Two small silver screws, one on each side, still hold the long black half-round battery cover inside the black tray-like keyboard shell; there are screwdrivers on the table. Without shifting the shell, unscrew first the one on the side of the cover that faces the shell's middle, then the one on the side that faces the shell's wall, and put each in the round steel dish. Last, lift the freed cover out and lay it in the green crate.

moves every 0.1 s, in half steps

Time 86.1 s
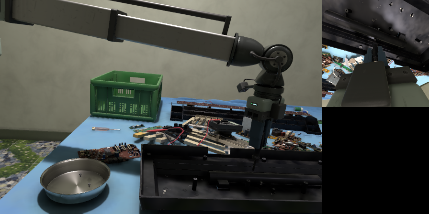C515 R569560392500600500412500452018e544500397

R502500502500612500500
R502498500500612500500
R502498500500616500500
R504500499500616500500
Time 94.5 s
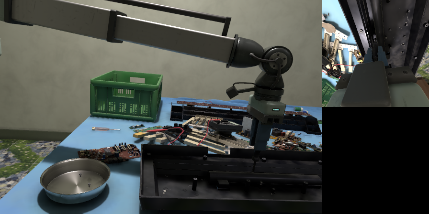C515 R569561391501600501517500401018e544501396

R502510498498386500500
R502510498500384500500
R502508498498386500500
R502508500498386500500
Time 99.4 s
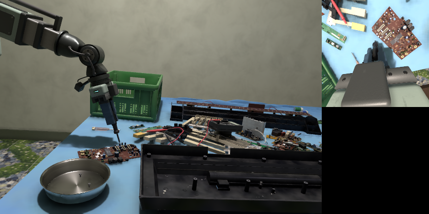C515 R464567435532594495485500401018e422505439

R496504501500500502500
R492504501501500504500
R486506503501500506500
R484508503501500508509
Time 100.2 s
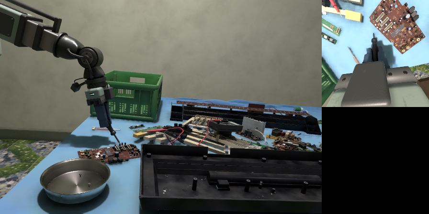C515 R458571436523597496485500401019e421507439

R476522502502500512500
R474524503503500514500
R476526502503500516500
R478526504501500516500
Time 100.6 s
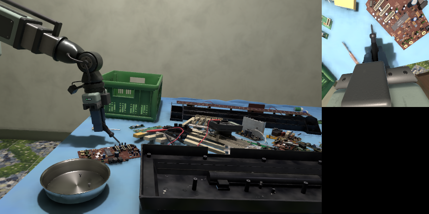C515 R453576436515599498485500401019e421510439

R482526503503500514500
R484526503502500512500
R486526503502500512509
R488524502502500512500
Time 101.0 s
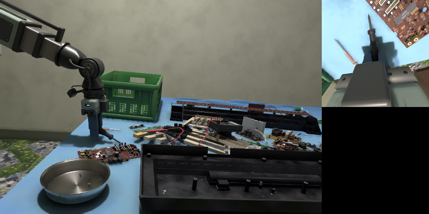C515 R450581437506600499485500401020e422514439

R492520501502500510509
R494518501501500508500
R494516501501500508500
R496512501501500506510
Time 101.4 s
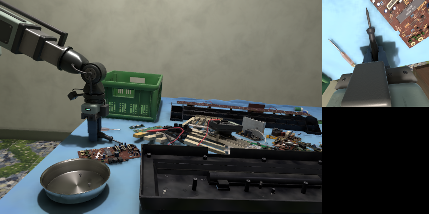C515 R448584437501600500485500401020e424517439

R500506500501500504508
R500502500
hold
hold
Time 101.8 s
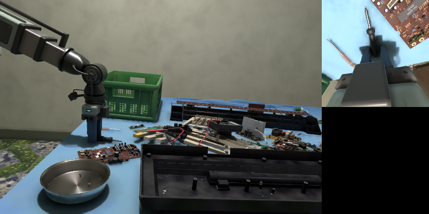C515 R448585437500600500485500401028e425518439

hold
hold
hold
R500478500
R506454497500502498497
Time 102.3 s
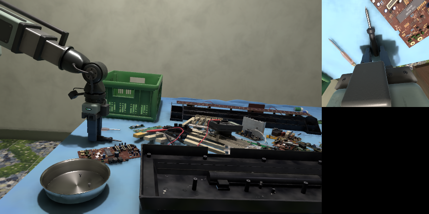C515 R448583437500600500485500401028e425517439

R528438487497508486500
R558434473495516474497
R592436459493526461500
R618442446495532450497
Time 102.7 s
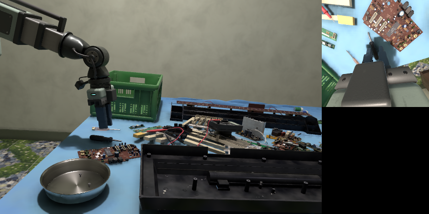C515 R462569431520598496471502404019e426506436

R633446439496536448500
R633454437499538453497
R635466436504538465500
R634478434507538474500
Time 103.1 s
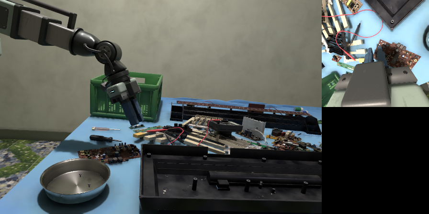C515 R490560418545589488449514415016e437503429

R630490435509536484500
R630496435510538490500
R629500437511538494500
R626502436511536494500
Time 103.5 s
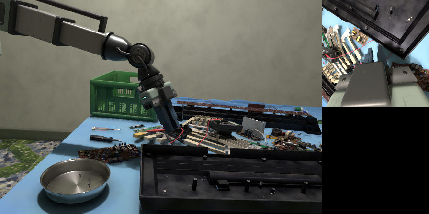C515 R513559407547587483432523431016e462504421

R626500434511536494500
R626502436512538498500
R619508441513536506500
R615514442515536514500
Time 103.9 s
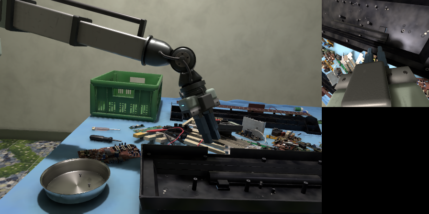C515 R542560392540589479415528456016e491505411

R606518444514536522500
R602522447516536530500
R596524450514536534500
R587526453511534535500
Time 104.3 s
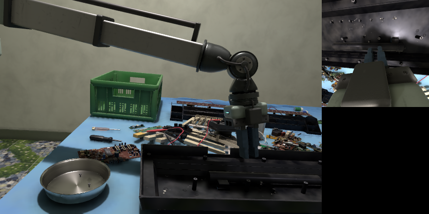C515 R563565381515597481402512482016e526505399

R565536466507526529500
R543546478504516520500
R517548491501508508500
R504540497500502502500
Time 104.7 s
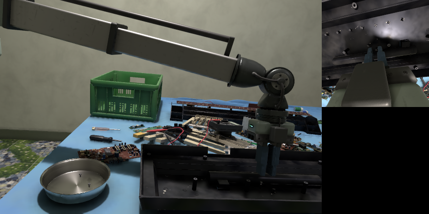C515 R571574377501598483400500493016e546512393

R500522500
hold
R500500502
hold
